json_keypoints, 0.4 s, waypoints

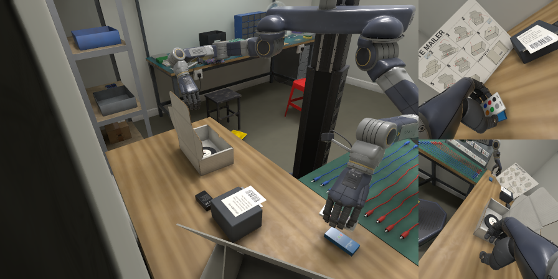R 383 -420 153, -8 4 -100, 46 89 0, 28, tips 15 25 124, 21 69 126, 4 68 125, -13 69 121, -28 71 109. L 596 289 87, 0 0 -100, -100 6 0, 39, tips 16 -19 124, 21 -73 125, 4 -73 125, -12 -73 122, -27 -69 109. Base. Camera 1132 356 637, -61 -58 -54, -65 76 -7
{"right": {"points": [392.6, -424.8, 272.7, 372.2, -441.6, 153.2, 394.6, -398.6, 153.1], "thumb": [14.9, 25.1, 124.3], "index": [20.6, 69.0, 125.5], "middle": [3.9, 68.3, 125.1], "ring": [-12.9, 68.7, 121.2], "little": [-27.8, 70.7, 109.2]}, "left": {"points": [595.9, 289.5, 207.1, 566.2, 290.8, 87.1, 625.3, 287.0, 87.1], "thumb": [15.6, -18.7, 124.0], "index": [21.2, -72.8, 125.2], "middle": [3.8, -73.0, 125.4], "ring": [-12.4, -72.9, 122.0], "little": [-27.4, -68.7, 109.4]}, "base": [0.0, 0.0, 0.000]}

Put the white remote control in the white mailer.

{"right": {"points": [392.5, -425.0, 272.6, 372.2, -441.8, 153.0, 394.5, -398.8, 153.0], "thumb": [15.6, 24.4, 124.3], "index": [20.7, 69.0, 125.6], "middle": [4.0, 68.4, 124.4], "little": [-27.9, 70.0, 109.2]}, "left": {"points": [574.1, 133.2, 217.3, 551.8, 136.5, 97.4, 595.7, 129.3, 97.2], "thumb": [15.9, -32.6, 121.4], "index": [21.0, -64.3, 123.5], "middle": [3.8, -68.7, 124.3], "ring": [-12.0, -69.7, 121.6], "little": [-27.4, -68.6, 109.4]}}
